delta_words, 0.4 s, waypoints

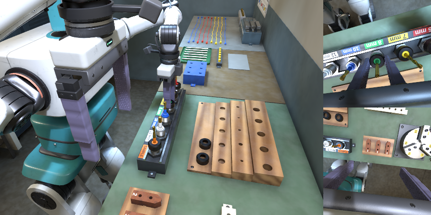R -97 253 313, 0 100 0, -25 0 -97, 128. L 20 480 734, 0 100 0, 33 0 94, 40. Base. Camera 581, -1 57 82, 100 2 0

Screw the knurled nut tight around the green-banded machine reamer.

R right 0 L left 1 away 1 cw 52 close 10
